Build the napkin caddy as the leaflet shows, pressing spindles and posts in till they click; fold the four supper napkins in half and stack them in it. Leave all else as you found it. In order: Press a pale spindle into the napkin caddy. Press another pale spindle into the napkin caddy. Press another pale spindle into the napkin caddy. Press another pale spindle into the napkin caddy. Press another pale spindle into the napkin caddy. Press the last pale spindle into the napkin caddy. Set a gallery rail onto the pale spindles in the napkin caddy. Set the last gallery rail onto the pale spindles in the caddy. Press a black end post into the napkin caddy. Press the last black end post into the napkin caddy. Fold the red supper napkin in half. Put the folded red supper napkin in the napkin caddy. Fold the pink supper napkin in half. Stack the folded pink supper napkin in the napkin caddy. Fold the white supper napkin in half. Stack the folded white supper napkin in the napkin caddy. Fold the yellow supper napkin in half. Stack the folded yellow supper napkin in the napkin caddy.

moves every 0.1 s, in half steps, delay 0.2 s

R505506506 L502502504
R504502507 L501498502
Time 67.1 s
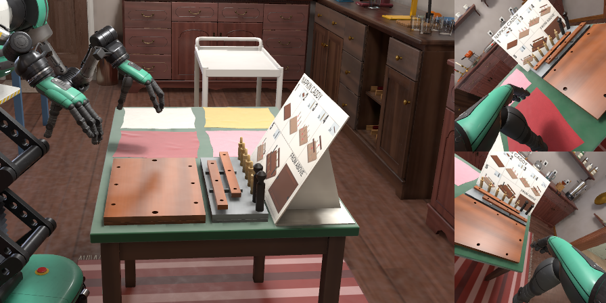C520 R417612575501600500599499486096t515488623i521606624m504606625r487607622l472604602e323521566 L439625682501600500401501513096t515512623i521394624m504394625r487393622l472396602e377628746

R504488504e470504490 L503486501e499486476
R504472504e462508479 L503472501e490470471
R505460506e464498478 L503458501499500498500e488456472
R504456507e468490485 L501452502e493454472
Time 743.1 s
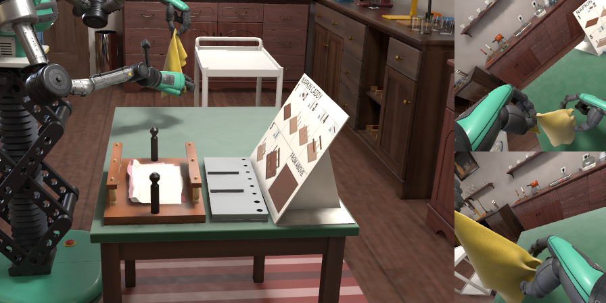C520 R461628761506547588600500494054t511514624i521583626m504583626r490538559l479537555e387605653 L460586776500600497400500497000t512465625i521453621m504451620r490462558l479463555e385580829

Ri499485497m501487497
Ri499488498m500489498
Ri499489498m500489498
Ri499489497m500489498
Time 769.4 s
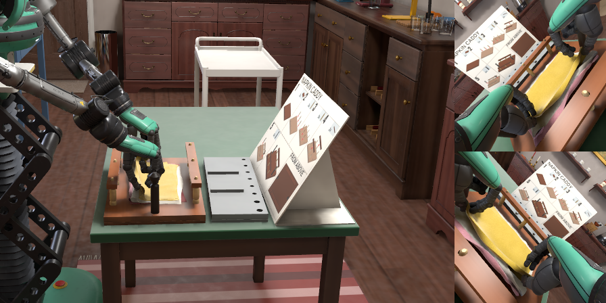C520 R456645589512599500592489538013t513522624i520550623m505550622r490538559l479537555e383554531 L448647634503600499403503524000t512465625i521453621m504451620r490462558l479463555e393602720

Lt500501499i500498502m500496504
Lt499508499i500497502
Li500497502m500496504
Li500496502m500498502
Li500497502
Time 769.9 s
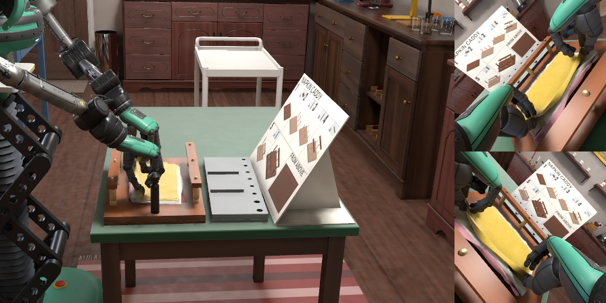C520 R456645589512599500592489538013t513522624i520550623m505550622r490538559l479537555e383554531 L448647634503600499403503524005t512469624i521450623m504447624r490462558l479463555e393602720

Lt500501500i500497502
hold
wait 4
R510502502499500503500
R510502502498500505500 L501502497499500503500
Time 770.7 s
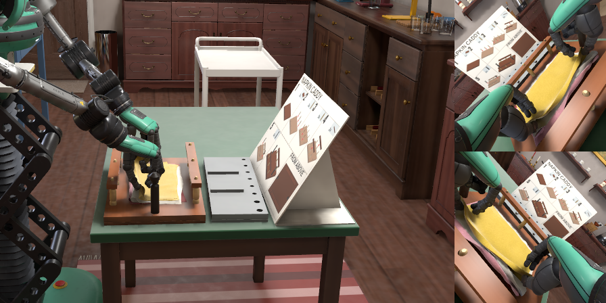C520 R456645589512599500592489538013t513522624i520550623m505550622r490538559l479537555e383554531 L448647634503600499403503524012t511473624i521446625m504446625r490462558l479463555e393602720

R510502502498500505500 L501500497498500505500
R509500500499502507500 L499498498498500505500
R508498498499502507500 L499494498500500504500
R509500500499500507500 L499494498500500504500
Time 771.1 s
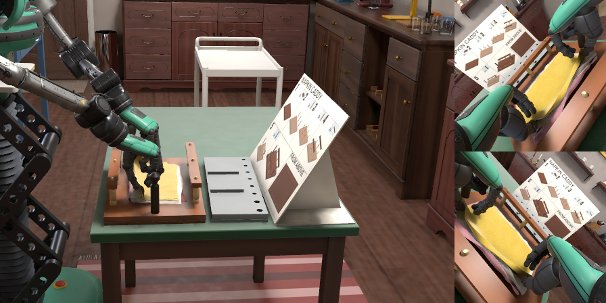C520 R455645589509600500592492538013t513522624i520550623m505550622r490538559l479537555e383553531 L447646634501600498403501524012t511473624i521446625m504446625r490462558l479463555e393602720

R509500500499500507500 L501494497500500504500
R509500500499500507500 L502492499500500504500
R510500497498500505500 L502492499
R510500497498502505500 L502492499499500503500
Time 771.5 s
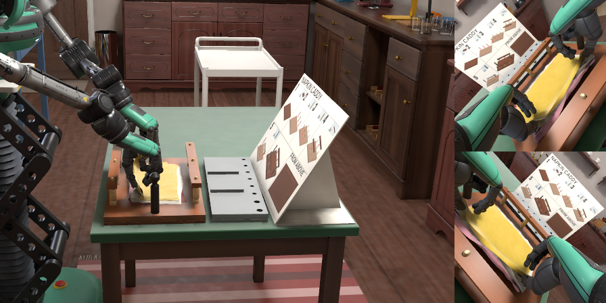C520 R454644589503600500592497538013t513522624i520550623m505550622r490538559l479537555e383553531 L446644633498600498403499524012t511473624i521446625m504446625r490462558l479463555e394602720

R508500498499502507500 L504492498
R509498500499500507500 L504492498501500502500
R510498497498500505500 L504494498501500502500
R510498497498500505500 L504492498
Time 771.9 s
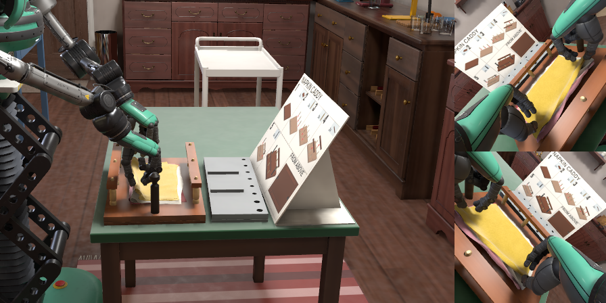C520 R453643589498600499592502538013t513522624i520550623m505550622r490538559l479537555e383552531 L446641633496600497403497523012t511473624i521446625m504446625r490462558l479463555e394601720

R508496498500500504500 L502492499499500503500
R508494498500500504500 L502492499
R506492499 L503494501501500502500
R508492498499502503500 L504496498
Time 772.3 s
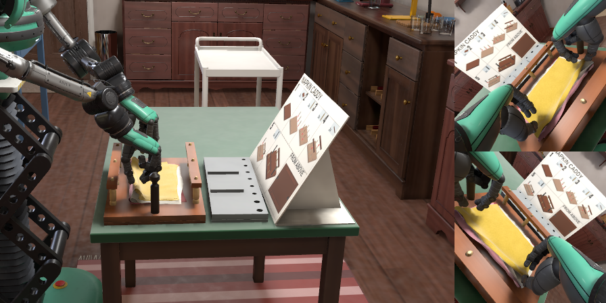C520 R453642588495600499592505538013t513522624i520550623m505550622r490538559l479537555e384551531 L446639633495600497403496523012t511473624i521446625m504446625r490462558l479463555e395601719

R508494498 L504496498
R508492498498500501500 L504496498
R508492498498500501500 L503496501
R511492499 L503496501
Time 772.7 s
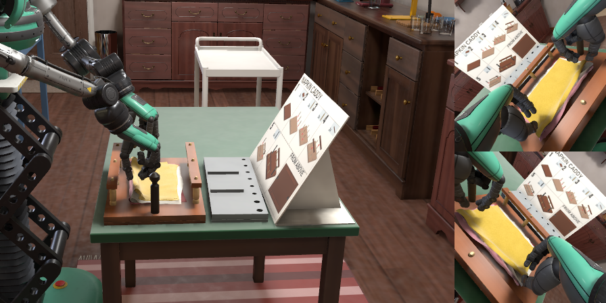C520 R452639588493600499592507538013t513522624i520550623m505550622r490538559l479537555e384549531 L446637633495600498403495523012t511473624i521446625m504446625r490462558l479463555e395601719

R511492499499500503500 L503496501
R511492499 L504496498
R511492499 L504496498
R509492500 L504496498
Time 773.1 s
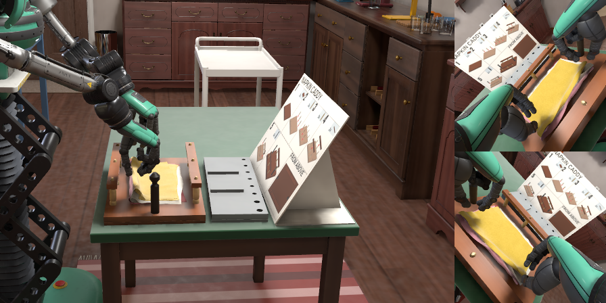C520 R451637588491600499592509538013t513522624i520550623m505550622r490538559l479537555e384547530 L446635633495600498403495523012t511473624i521446625m504446625r490462558l479463555e396600719

R510492497 L502496499
R511492499 L502496499
R511492499 L502496499
R512490501 L504496498
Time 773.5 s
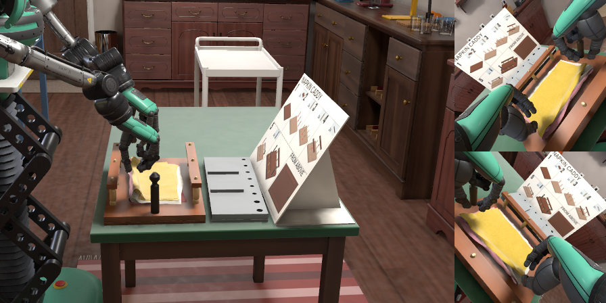C520 R451635588491600499592509538013t513522624i520550623m505550622r490538559l479537555e383545530 L446633633495600497403495523012t511473624i521446625m504446625r490462558l479463555e396600719

R512490501 L504496498
R511492499 L504498498
R511496499 L504498500
hold
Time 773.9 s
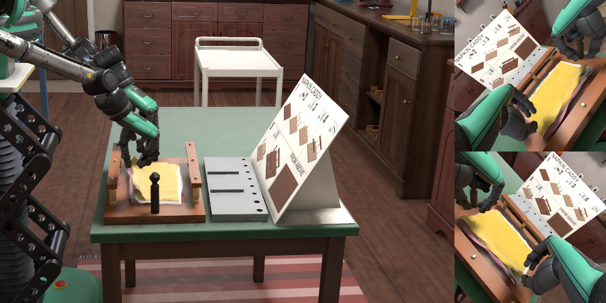C520 R451632588491600499592509538013t513522624i520550623m505550622r490538559l479537555e383542530 L446632633495600498403495523012t511473624i521446625m504446625r490462558l479463555e396600719

R512502501
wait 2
Rt500505500 L502504499
Rt501514500
hold
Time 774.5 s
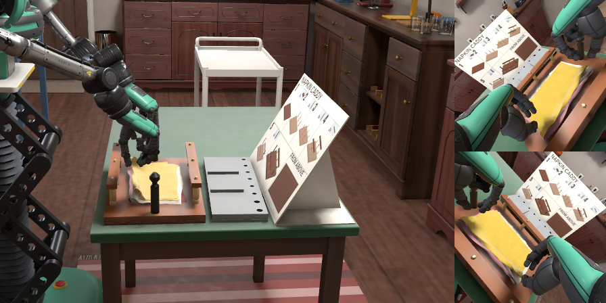C520 R451631588491600499592509538012t513523624i520550623m505550622r490538559l479537555e383542530 L446631633495600498403495523012t511473624i521446625m504446625r490462558l479463555e396600719

Rt501508500
hold
hold
hold
